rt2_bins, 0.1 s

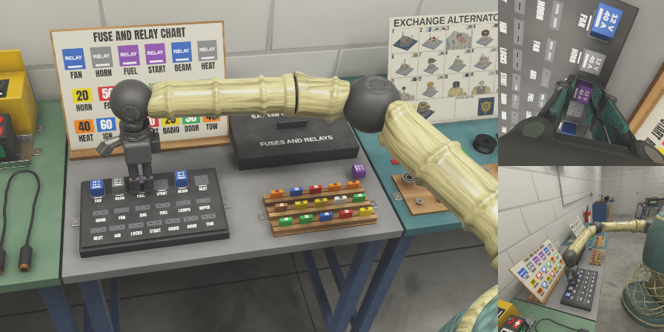R 875 114 857, 0 1 -100, 90 -43 0, 27. Base. Camera 109 450 1747, 53 -46 -71, -60 -79 6

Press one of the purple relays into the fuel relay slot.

0 128 128 130 128 128 128 255 128 128 128
